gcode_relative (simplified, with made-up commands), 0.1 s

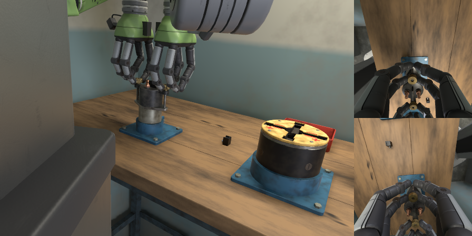R 428 -120 136, 0 0 -100, -85 53 0, 1, tips 18 -10 145, 18 7 144, -18 16 146, -18 -17 146. L 491 -15 135, 0 0 -100, 85 -53 0, 0, tips 18 9 144, 18 -7 143, -18 -18 146, -18 16 146. Camera -175 -173 274, 94 6 -34, 9 -99 7

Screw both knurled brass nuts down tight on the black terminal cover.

T1 G91 G1 X-2.1 Y2.7 Z0.2 A0.0 B-0.1 C-11.3 S0.7
T1 M100 (thumb) 0.0 3.8 -1.8
T1 M100 (index) 0.0 -5.6 -2.5
T1 M100 (middle) 0.0 -5.2 -2.3
T1 M100 (ring) 0.0 5.2 -1.9
T2 G91 G1 X2.0 Y-2.6 Z0.1 A-0.2 B-0.1 C-11.2 S6.3
T2 M100 (thumb) 0.0 -2.6 -0.6
T2 M100 (index) 0.0 3.3 -1.3
T2 M100 (middle) 0.0 2.9 -1.3
T2 M100 (ring) 0.0 -2.7 -1.3
